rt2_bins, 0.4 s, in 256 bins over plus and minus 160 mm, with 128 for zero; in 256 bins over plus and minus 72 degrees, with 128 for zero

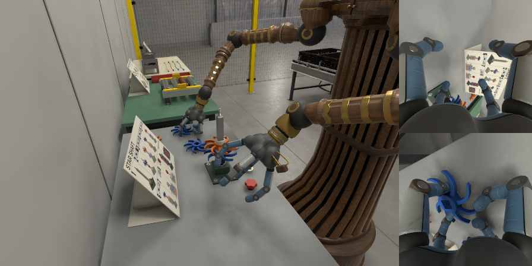R 729 -431 5, 41 -10 -91, -44 85 -30, 70, tips 0 -55 180, 34 0 132, 0 34 132, -58 1 180. L 689 296 199, 71 -4 -70, 54 68 50, 142, tips 0 82 178, 79 0 179, 0 -80 179, -67 0 179. Base. Camera 882 818 669, -16 -87 -48, -98 21 -6

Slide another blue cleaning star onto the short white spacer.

0 128 128 128 128 128 128 189 128 135 126 128 128 128 128 128 128 136 125 126 128 128 128 128 128 128 70 128 128 128 128 128 128 128 128 128 128 128 128 128 128 128
